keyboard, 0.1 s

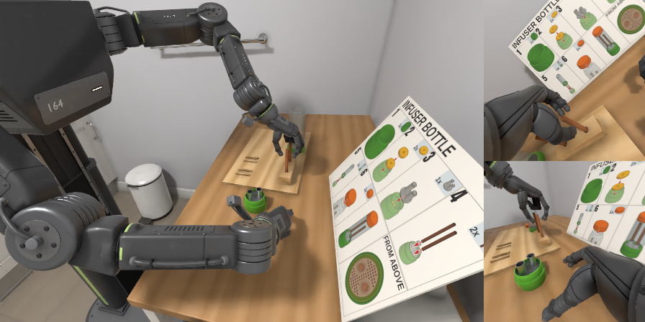R 22 434 399, -29 70 66, 92 0 40, 81, tips 13 -8 104, 20 86 105, 5 86 105, -8 34 55, -18 33 50. L 104 363 577, 5 100 -1, -97 5 25, 26, tips 13 -21 104, 20 -60 105, 5 -60 105, -8 -34 55, -18 -33 49. Base. Camera 471, -5 55 83, 100 8 0

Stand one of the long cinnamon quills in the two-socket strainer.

L> x1 thumb 0 2 0
